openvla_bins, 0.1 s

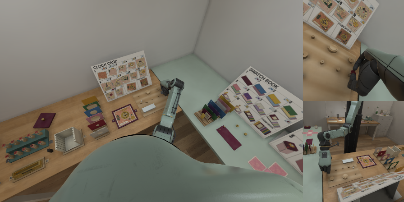R 105 -76 1011, -1 53 85, -32 -80 50, 5, tips 22 38 128, 24 72 130, 8 52 82, -13 49 73. Base. Camera 832, 0 -56 -83

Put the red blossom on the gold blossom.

127 128 125 130 128 128 7 128 128 128 128 128 128 128 128 128 128 128 128 128 128 128
